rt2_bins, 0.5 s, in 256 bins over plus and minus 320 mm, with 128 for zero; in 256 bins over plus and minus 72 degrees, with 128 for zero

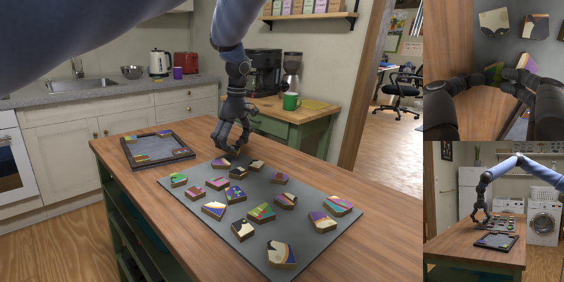R 821 -35 45, -2 1 -100, -100 -2 2, 29, tips 0 -28 159, 15 24 160, -15 24 160. Base. Camera 259 -584 403, 60 70 -39, 76 -65 0

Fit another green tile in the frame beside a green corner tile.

0 100 166 134 128 128 119 231 128 127 128 128 128 128 128 129 128 128 128 128
